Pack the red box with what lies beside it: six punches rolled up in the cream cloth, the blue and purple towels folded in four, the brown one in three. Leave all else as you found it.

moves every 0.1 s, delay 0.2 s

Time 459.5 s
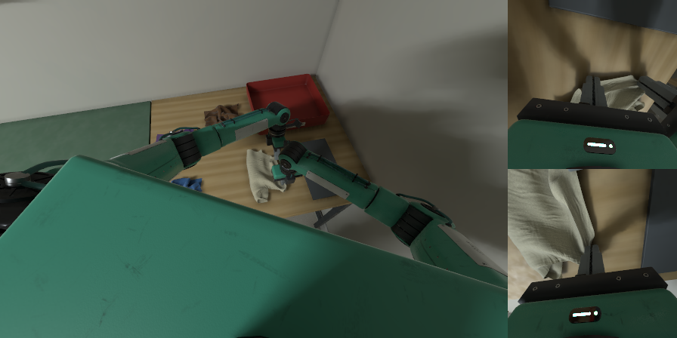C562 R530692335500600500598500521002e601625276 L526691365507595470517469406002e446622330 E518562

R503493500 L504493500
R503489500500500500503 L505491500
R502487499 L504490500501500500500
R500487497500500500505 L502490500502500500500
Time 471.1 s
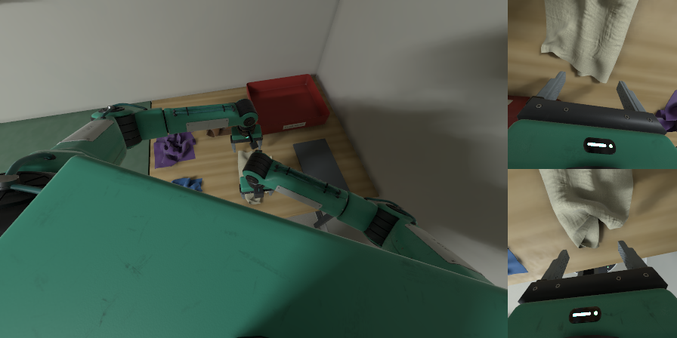C562 R502682318500600500599500515092e586631278 L493681371500600500401500485096e409605336 E518562

R498510499500500500497e497501500 L500509497
R497512499 L500510498
R497512499500500500495 L500511497500501500500
R497512499 L500511497
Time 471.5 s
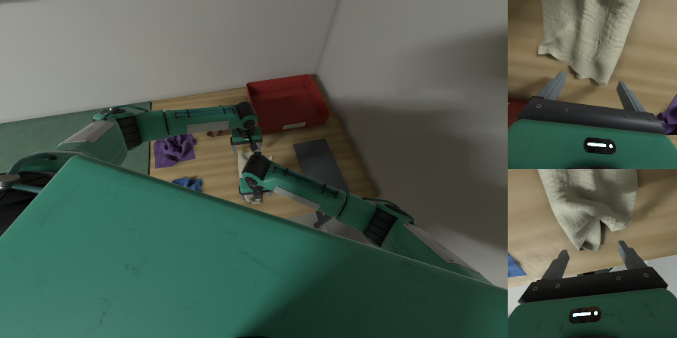C562 R501685318500600499599500514092e585631278 L493684370500600500401500485096e409607336 E518562

R497513499 L499512497
R497511499 L499511498
R498510499 L499509498500500500500
R499509500 L500507498
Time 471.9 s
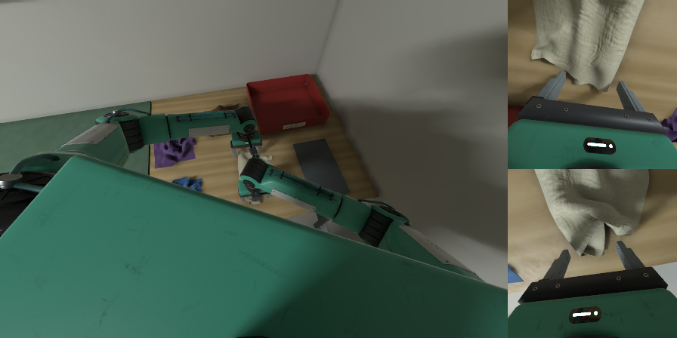C562 R500691318500600499599500514087e583632277 L492690370500600500401500486096e410609334 E518562

R499507500501500500497 L500506498
L500503498
R500500498
hold
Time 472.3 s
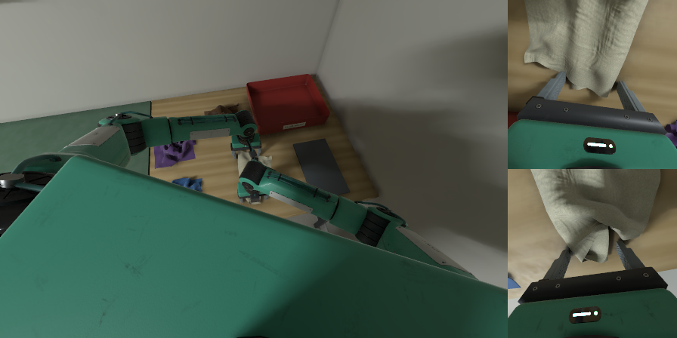C562 R499695318500600500599500514086e581633276 L492693369500600500401500486096e411610334 E518562

hold
hold
hold
R500500499500500500492 L501500499500500500490
R500500499500500500484 L501500498500500500480
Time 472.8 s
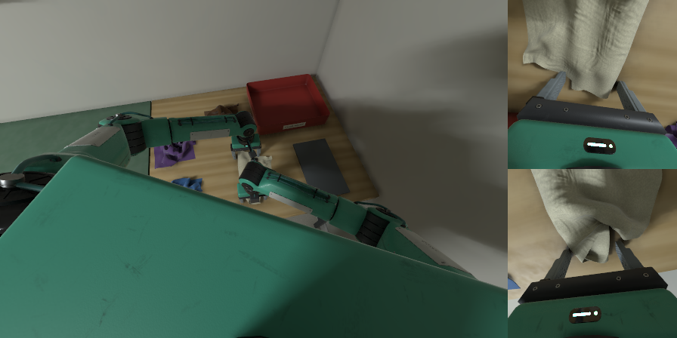C562 R499695318500600500599500514084e581633276 L492694369500600500401500486096e410610334 E518562

hold
hold
hold
R501499500500500500492 L500499499500500500490
hold
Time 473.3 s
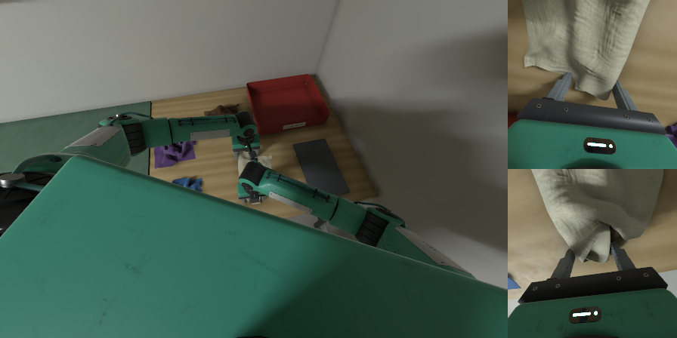C562 R499695318500600500599500514068e581633276 L492694369500600500401500486076e411610334 E518562

hold
hold
hold
hold
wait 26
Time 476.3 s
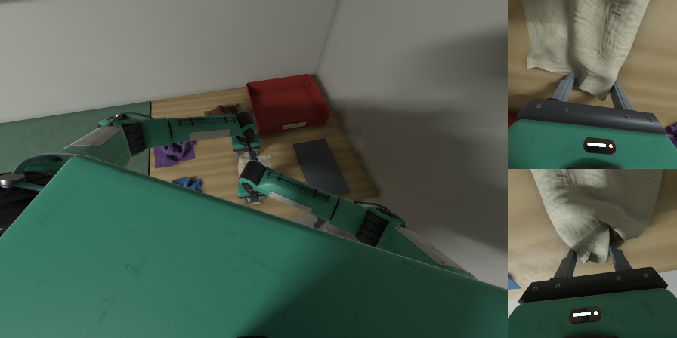C562 R499695318500600500599500514060e581633276 L492694369500600500401500486066e410610334 E518562

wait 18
R501500499500500500490 L501499499500500500490
hold
hold
hold
R501499499500500500492 L500499498500500500490
hold
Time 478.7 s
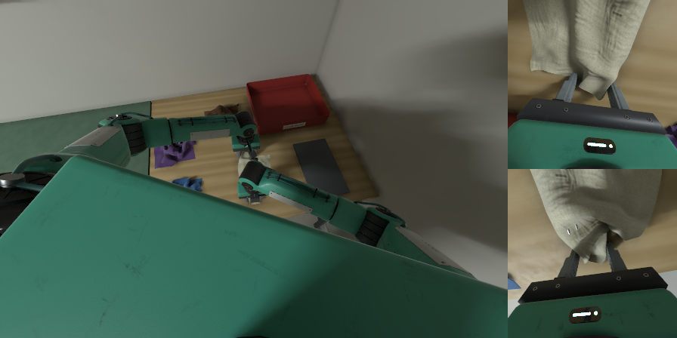C562 R499695319500600500599500514050e581633276 L492694369500600500401500486056e411610334 E518562

hold
hold
R500499499500500500491 L501499499500500501491
hold
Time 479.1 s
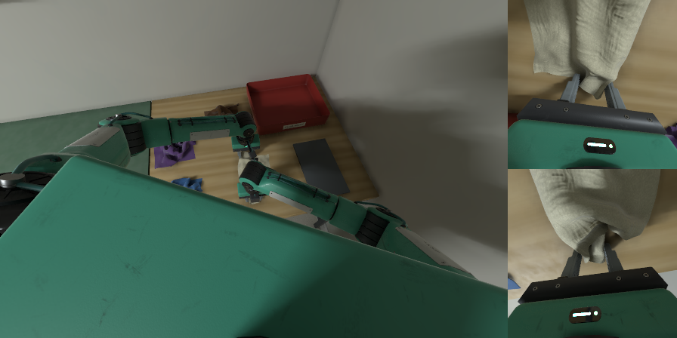C562 R499695318500600499599500514042e581633276 L492694369500600499401500486046e410610333 E518562

R500499500
hold
hold
R501500499501500500492 L500499498501500500490
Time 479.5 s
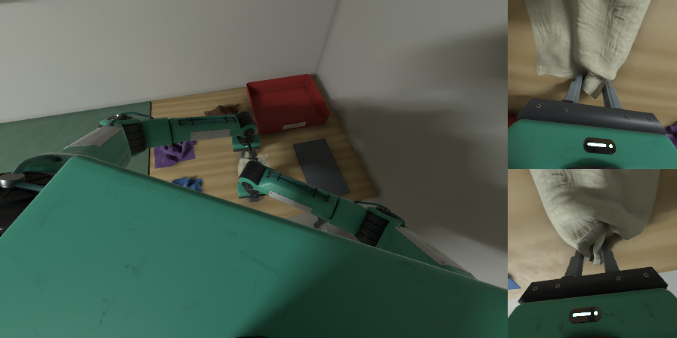C562 R499695319500600499599500514033e581633276 L492694369500600499401499486037e411610334 E518562

L500499498501500500490
L500500498500500500500
hold
hold
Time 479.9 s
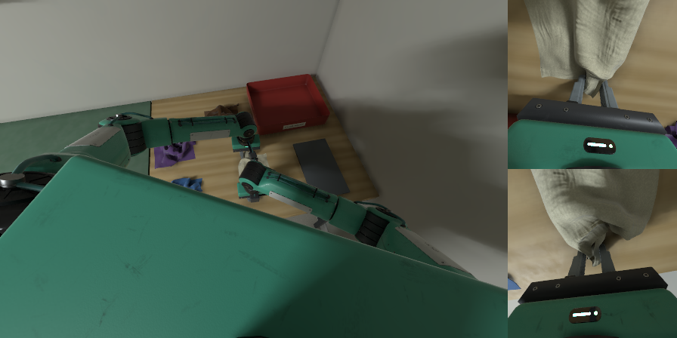C562 R499695319500600500599500514025e581633276 L492694369500600500401500486028e411610334 E518562

R500499499500500500490 L501499499500500500490
R500499499500500500490 L501499499500500500490
L501499499500500500490
hold
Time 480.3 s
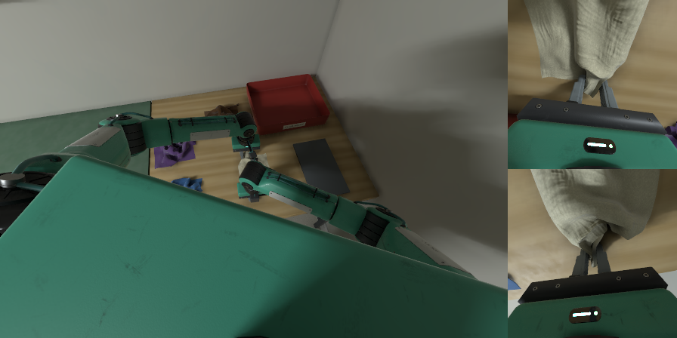C562 R499695319500600500599500514015e581633276 L492694369500600500401500486019e411610334 E518562

R501499499500500500494 L500500499500500500491
hold
hold
R500499500500500500497
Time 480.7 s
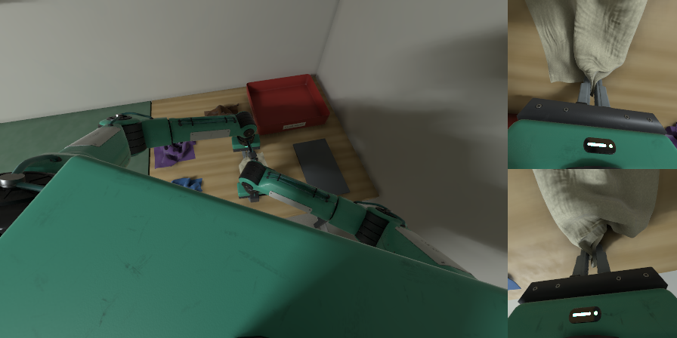C562 R499695319500600500599500514009e581633276 L492694369500600499401500486008e411610334 E518562

hold
R500499499500500500504
R501500499500500500495 L500500499501500500495
hold
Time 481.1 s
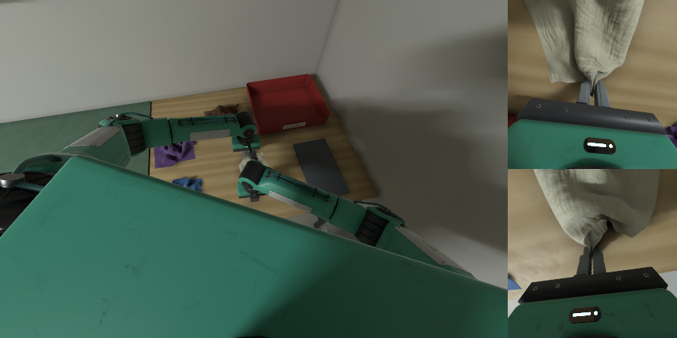C562 R499695319500600500599500514005e581633276 L492694369500600499401500486008e411610334 E518562

L500500498
hold
hold
hold
hold
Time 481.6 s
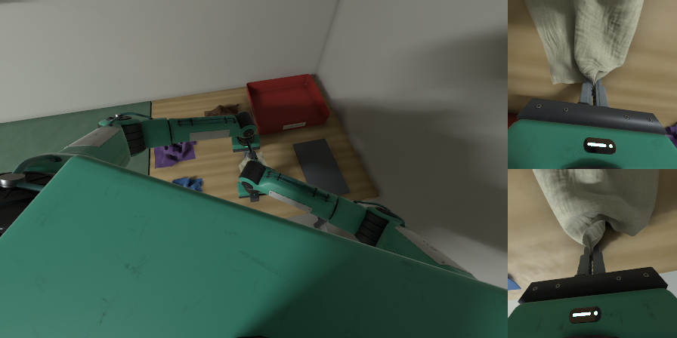C562 R499695319500600500599500514003e581633276 L492694369500600500401500486004e410610333 E518562

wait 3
R500498499 L500499499
R500497499 L500497499
R500495499 L501495499
R501494499 L501494499
R501493499 L500493499
R500492499 L500493499
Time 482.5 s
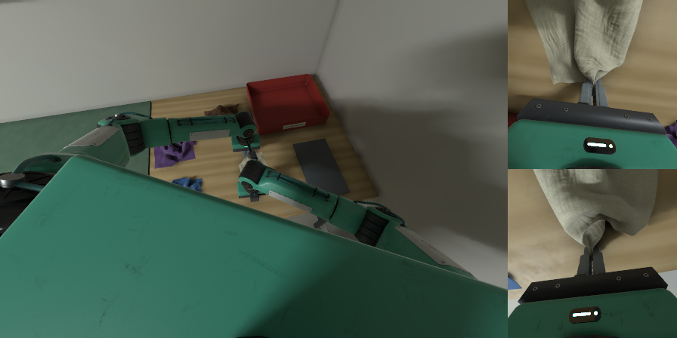C562 R499695319500600500599500514003e581633276 L492693368500600500401500486004e410610333 E518562

R500492500 L501492499
R500492500 L501492498
R501492499 L501491498
R501491499 L501492499
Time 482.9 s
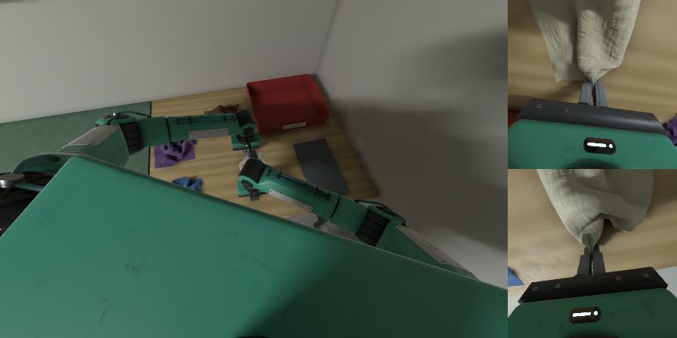C562 R499692319500600499599500514003e581632277 L492691368500600500401500486004e409609334 E518562

R500492499 L501491499
R500493499 L500491499
R500493499 L500491499
R501493499 L501493499
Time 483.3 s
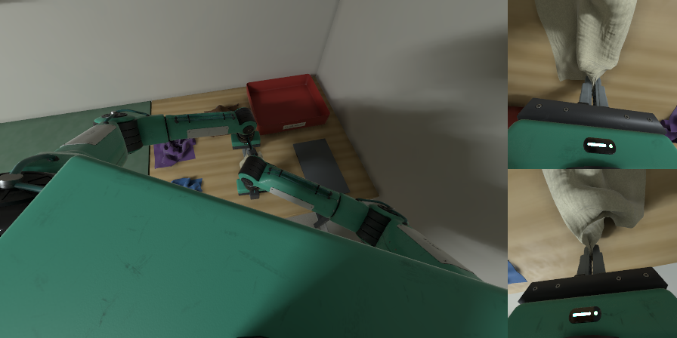C562 R499689319500600500599500514003e582632278 L492688368500600500401500486004e409608334 E518562

R501494498 L501494499
R501496498 L501494499
hold
R500498499
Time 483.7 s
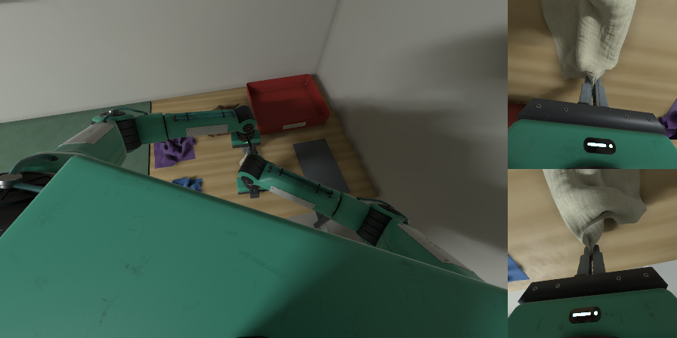C562 R499687319500600500599500514003e582631278 L492686368500600500401500486004e408608334 E518562

hold
hold
hold
R501496498e502497503 L500495499
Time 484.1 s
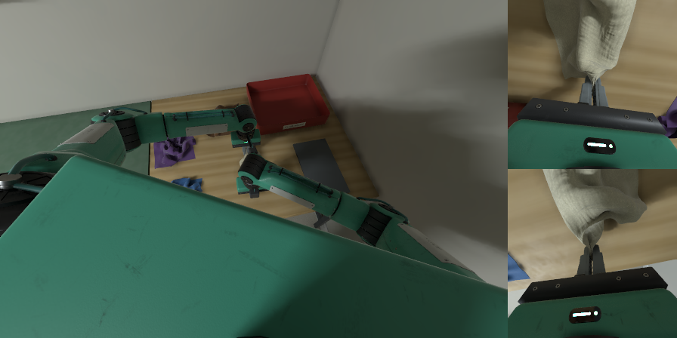C562 R499686319500600499599500514003e582631278 L492685368500600500401500486004e408607334 E518562

R501493498 L500493499
R501491499 L501491499
R501491499 L501490499e502494505
R501490499 L501489499
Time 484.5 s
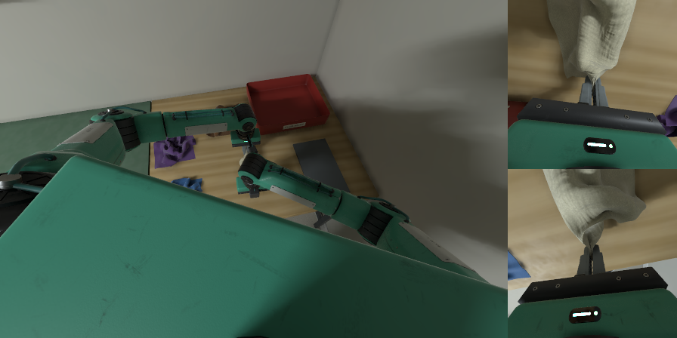C562 R499685319500600500599500515003e582631279 L492684368500600500401500486004e408607335 E518562

R501490499 L500489499
R501489499 L501488499
R502488500500499500500 L500487500499499500500
R506488501500496500500 L498487500499495500500
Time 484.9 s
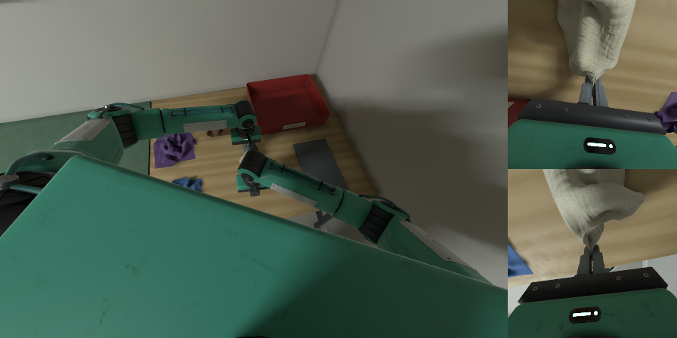C562 R499681319500600500599500515003e583630280 L492680368500600500401500486004e407605336 E518562

R509488501500492500500 L495487499500492501500
R510487501500490500500 L494487499500490501500
R510486502500490500500 L494486499500490500500
R511486503500490500500 L493486498500490500500
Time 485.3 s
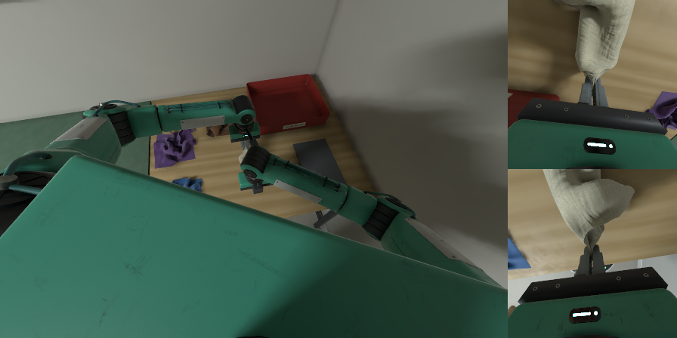C562 R501677320500600500598500520003e585628281 L491676368500600500402500480004e405603336 E518562

R512487504500489500500 L493486498500489500500
R512487504500488500500 L494486498500488500500
R512486505500488500500 L494486498500488501500
R512486506500488500500 L494486498500488501500
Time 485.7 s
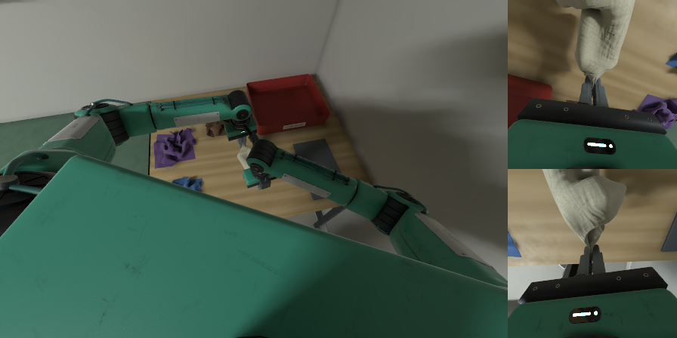C562 R506672322500600500593500537003e589624284 L488670368500600500407500463004e402602335 E518562

R513487506500488500500 L494486498500488500500
R513487507500488500500 L494486497500488500500
R512487507500488500500e512485508 L494487497500488500500
R513487509500488500500e512484508 L495487497500488500500
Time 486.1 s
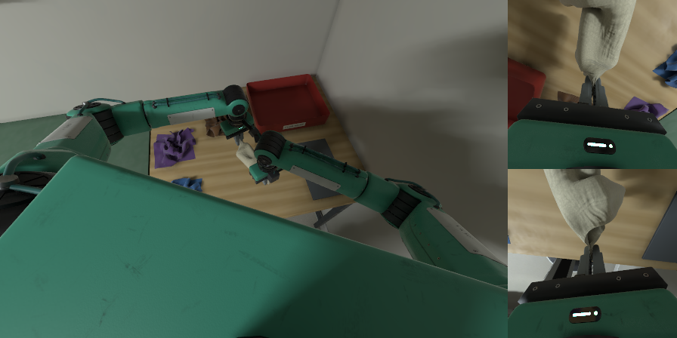C562 R511666325500600500585500553003e594619286 L485665368500600499415500447004e399600334 E518562

R513487509500487500500e511485507 L496487496500488501500
R513488510500487500500e510487506 L496487496500487501500
R512488510500487500500e509487506 L497487497500487500500
R512489510500488500500e509487506 L497488496500488500500
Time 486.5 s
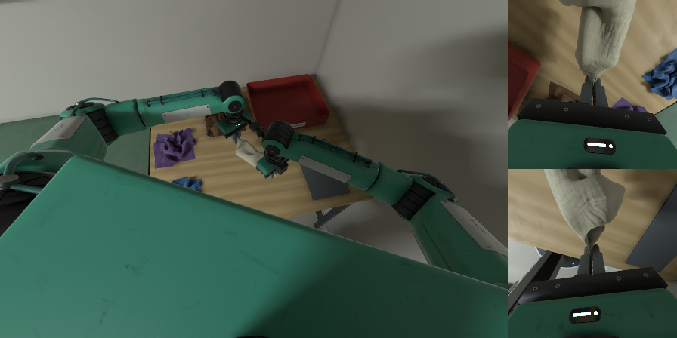C562 R516662330500600500573500568003e599614289 L483660366500600499426499432004e396599333 E518562

R512488511500488500500 L497488495500488500500
R511489511500488500500 L497489495500488500500
R511489512500488500500 L498489496500488501500
R511491511500488500500 L498490495500488501500
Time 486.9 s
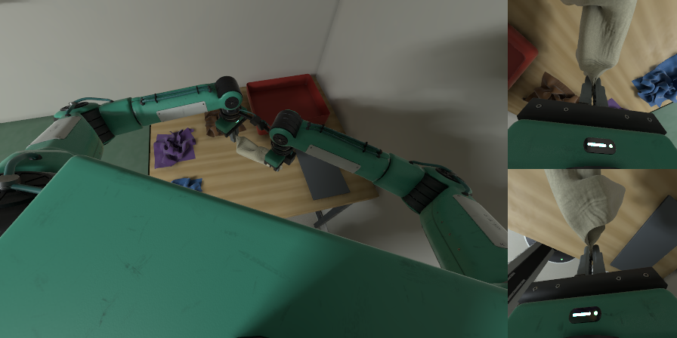C562 R520658334500600499562500579003e603608292 L482656365500600499438500422004e394599333 E518562

R511491512501488500500 L499490495501488500500
R509491511500489500500 L499491495501488500500
R509491511500489500500 L500491495500489500500
R508492511500489500500 L500492495500490500500
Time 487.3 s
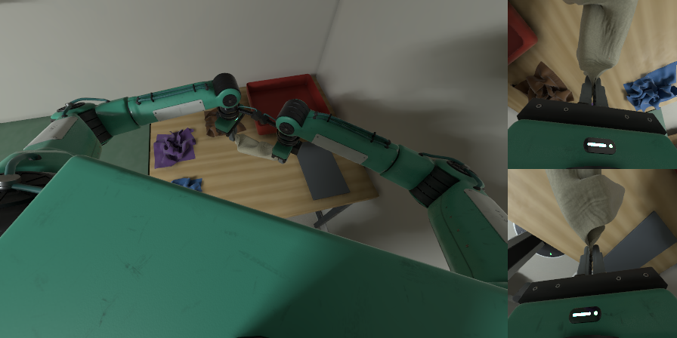C562 R525654341500600500545500589003e605603294 L481652364500600500455500411004e393598332 E518562

R508493511500489500500 L500492495500490500500
R508493511500490500500 L501493495500490501500
R507493510501491500500 L501493494500490501500
R507493510501491500500 L502493494500491500500
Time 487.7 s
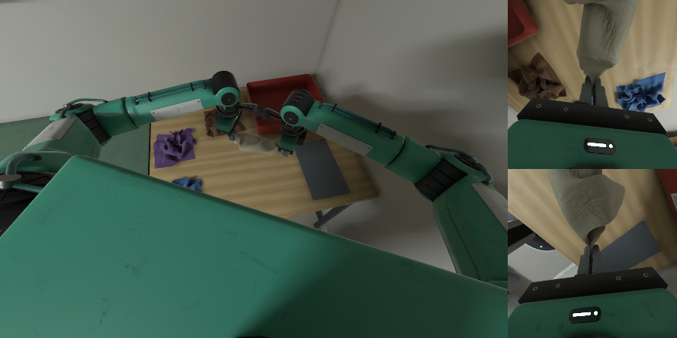C562 R527651346500600499532501595003e606599296 L481650362500600500468500405004e392599331 E518562

R506494509500491500500 L501494495500491500500
R505495508500492500500 L501494496500492500500
R504495508500493500500 L502494496500493500500
R504495507500493500500 L502495495500493500500
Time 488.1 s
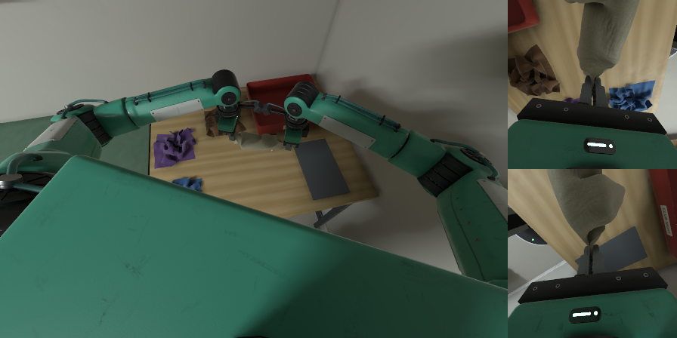C562 R530649351500600499517501599003e606596298 L481648360500600500483500402004e393599331 E518562

R504495506500493500500 L502496495500494500500
R504496505501494499500 L502496496500495500500
R503497505501496500500 L501496497500495500500
R502498502500498500500
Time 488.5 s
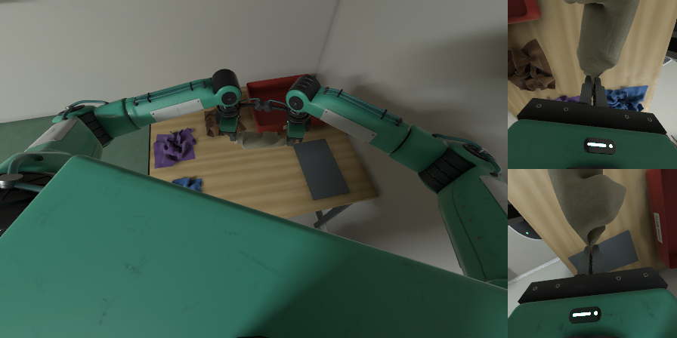C562 R531648354500600499507501600003e606594299 L482646359500600500492500400004e393600331 E518562

R502498500500499500500
L500498498
hold
hold
hold
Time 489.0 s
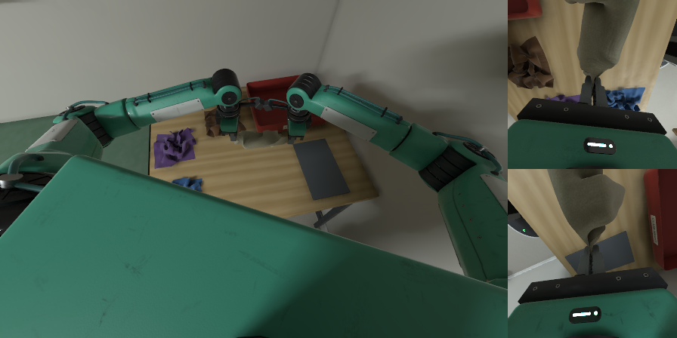C562 R532647356500600500504500600003e606593299 L482646359500600500496500400004e393600331 E518562

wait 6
Re495513496
Re489529490
Re483537487
Re480537486
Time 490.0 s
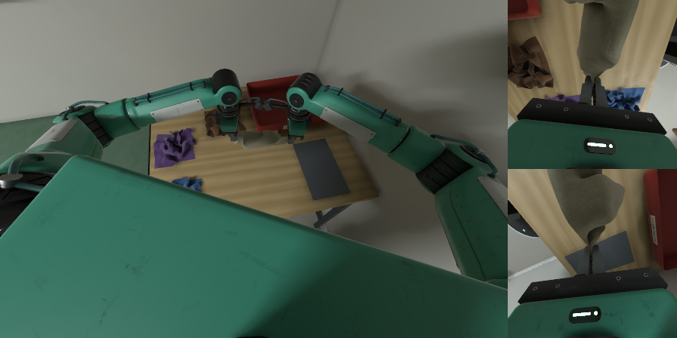C562 R532647356500600500504501600003e605595299 L482646359500600500496500400004e393600331 E518562

Re477535486 L500498499
Re475533487
Re473531487
Re472527488
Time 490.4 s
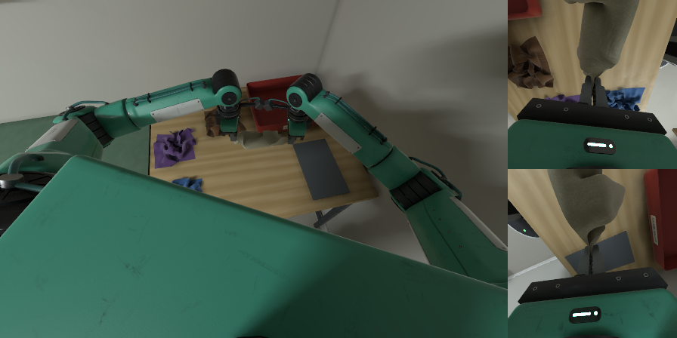C562 R532647356499600499504501600003e598611293 L482646359500600500496500400004e393600331 E518562

R501499498
Re492505498
hold
hold
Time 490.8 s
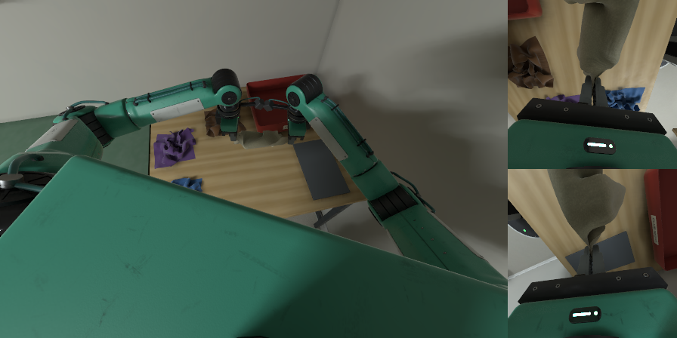C562 R532647356500600500504500600003e588621287 L482646359500600500496500400004e393600331 E518562

hold
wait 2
B504499504
B513497514
B526495527
